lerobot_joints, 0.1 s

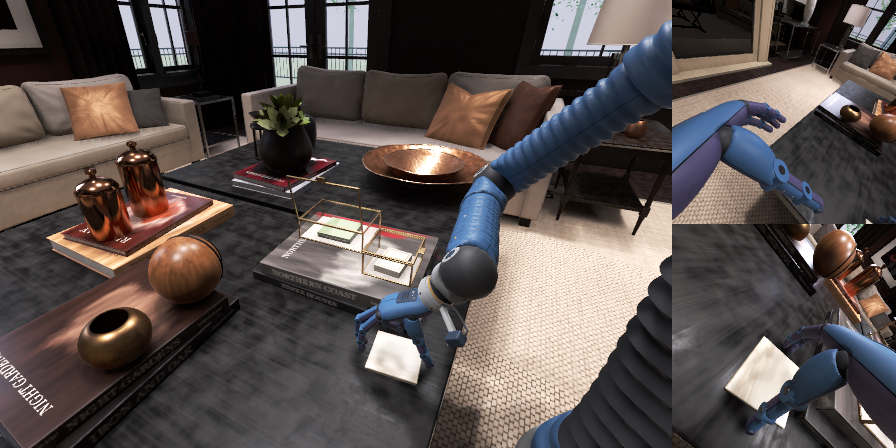R joints 19 41 -40 119 1 -93 83, 563 -279 474, 0 0 -100, 79 -61 0, 116, tips 15 -25 140, 24 107 142, 6 108 142, -9 31 71. L joints 27 15 -14 119 34 -74 65, 715 67 748, 12 -80 -58, -96 -25 14, 116, tips 15 27 139, 23 -111 142, 6 -111 142, -11 -111 137. Torso joints 222. Camera 804 132 1020, -24 -84 -48, -96 28 0
{"right_j1.pos": 19.1, "right_j2.pos": 41.5, "right_j3.pos": -40.2, "right_j4.pos": 119.5, "right_j5.pos": 0.5, "right_j6.pos": -93.0, "right_j7.pos": 83.4, "right_grip.pos": 100, "right_thumb_x.pos": 15.1, "right_thumb_y.pos": -24.6, "right_thumb_z.pos": 139.6, "right_index_x.pos": 23.9, "right_index_y.pos": 106.9, "right_index_z.pos": 142.3, "right_middle_x.pos": 6.0, "right_middle_y.pos": 107.9, "right_middle_z.pos": 141.7, "right_ring_x.pos": -8.5, "right_ring_y.pos": 31.4, "right_ring_z.pos": 70.6, "left_j1.pos": 27.2, "left_j2.pos": 15.4, "left_j3.pos": -14.1, "left_j4.pos": 118.7, "left_j5.pos": 33.7, "left_j6.pos": -73.8, "left_j7.pos": 65.1, "left_grip.pos": 100, "left_thumb_x.pos": 15.1, "left_thumb_y.pos": 26.8, "left_thumb_z.pos": 138.8, "left_index_x.pos": 23.1, "left_index_y.pos": -110.8, "left_index_z.pos": 142.2, "left_middle_x.pos": 6.0, "left_middle_y.pos": -110.8, "left_middle_z.pos": 142.1, "left_ring_x.pos": -10.6, "left_ring_y.pos": -111.5, "left_ring_z.pos": 137.5, "t1.pos": 222.2}

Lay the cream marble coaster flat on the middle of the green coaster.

{"right_j1.pos": 19.1, "right_j2.pos": 41.5, "right_j3.pos": -40.1, "right_j4.pos": 119.4, "right_j5.pos": 0.7, "right_j6.pos": -92.9, "right_j7.pos": 83.4, "right_grip.pos": 90, "right_thumb_x.pos": 15.1, "right_thumb_y.pos": -17.6, "right_thumb_z.pos": 141.6, "right_index_x.pos": 23.9, "right_index_y.pos": 101.9, "right_index_z.pos": 142.3, "right_middle_x.pos": 6.0, "right_middle_y.pos": 101.9, "right_middle_z.pos": 142.7, "right_ring_x.pos": -8.5, "right_ring_y.pos": 31.4, "right_ring_z.pos": 70.5, "left_j1.pos": 27.2, "left_j2.pos": 15.4, "left_j3.pos": -14.1, "left_j4.pos": 118.6, "left_j5.pos": 33.7, "left_j6.pos": -73.8, "left_j7.pos": 65.1, "left_grip.pos": 100, "left_thumb_x.pos": 15.1, "left_thumb_y.pos": 26.8, "left_thumb_z.pos": 138.8, "left_index_x.pos": 23.1, "left_index_y.pos": -110.8, "left_index_z.pos": 142.2, "left_middle_x.pos": 6.0, "left_middle_y.pos": -110.8, "left_middle_z.pos": 142.1, "left_ring_x.pos": -10.6, "left_ring_y.pos": -111.5, "left_ring_z.pos": 137.5, "t1.pos": 222.1}
